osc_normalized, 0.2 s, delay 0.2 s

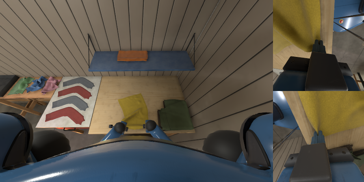R 265 -98 24, 17 0 -99, 99 1 17, 4. L 255 113 25, 18 0 -98, -94 30 -18, 4. Base. Head 0 58. Camera 99 0 898, 53 0 -85, 0 -100 0

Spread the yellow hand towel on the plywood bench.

[0.000, 0.000, 0.000, 0.002, -0.002, 0.002, 0.57, -0.011, 0.006, -0.011, -0.001, 0.011, 0.000, 0.58, 0.000, 0.000, 0.000, 0.000, 0.000]
